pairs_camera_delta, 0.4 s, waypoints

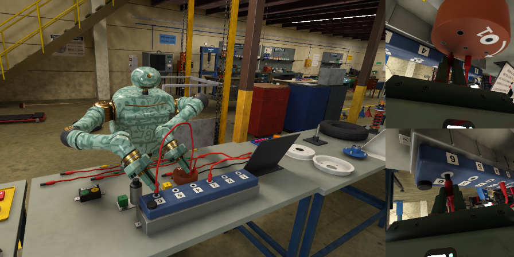R -146 219 877, 62 78 -1, 35 -26 90, 16. L -20 194 1069, 58 81 -11, 50 -24 83, 11. Base. Camera 627, 6 -95 -31

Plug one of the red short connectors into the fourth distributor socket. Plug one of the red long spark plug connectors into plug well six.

R: position x=+0 y=+21 z=+7 rotation rx=+0.6 ry=-0.2 rz=+1.0 grip=-15 | L: position x=+0 y=+15 z=+3 rotation rx=+0.8 ry=-0.4 rz=+1.3 grip=-11 | base forward=+0 left=+0 turn_left=+0.0
